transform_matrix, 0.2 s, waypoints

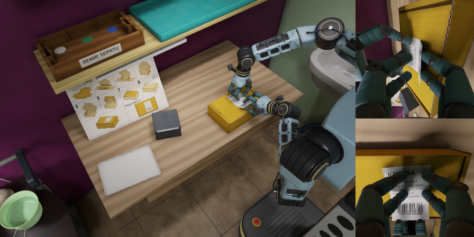R 535 -23 852, 1 0 -100, -1 -100 0, 21, tips 18 -19 131, 19 18 131, -19 20 131, -19 -19 131. L 460 -13 864, 85 -1 -52, -52 1 -85, 13, tips 19 17 132, 19 -12 130, -19 -13 130, -19 17 132. Base. Camera -45 689 1786, 53 -33 -78, -58 -81 -5
right matrix: 1.000 -0.012 0.011 0.535 -0.012 -1.000 0.002 -0.023 0.011 -0.002 -1.000 0.852; gripper: 0.021; thumb: 0.018 -0.019 0.131; index: 0.019 0.018 0.131; middle: -0.019 0.020 0.131; ring: -0.019 -0.019 0.131
left matrix: -0.008 -0.521 0.854 0.460 -1.000 0.005 -0.007 -0.013 -0.001 -0.854 -0.521 0.864; gripper: 0.013; thumb: 0.019 0.017 0.132; index: 0.019 -0.012 0.130; middle: -0.019 -0.013 0.130; ring: -0.019 0.017 0.132
base: 0.000 0.000 0.000

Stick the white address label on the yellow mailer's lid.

right matrix: 1.000 -0.011 0.001 0.536 -0.011 -1.000 0.000 -0.025 0.001 0.000 -1.000 0.843; gripper: 0.027; thumb: 0.019 -0.022 0.132; index: 0.019 0.020 0.133; middle: -0.019 0.019 0.131; ring: -0.019 -0.019 0.132
left matrix: -0.008 -0.434 0.901 0.428 -1.000 0.005 -0.007 -0.013 -0.002 -0.901 -0.434 0.863; gripper: 0.012; thumb: 0.019 0.015 0.130; index: 0.019 -0.013 0.130; middle: -0.019 -0.015 0.130; ring: -0.019 0.014 0.130
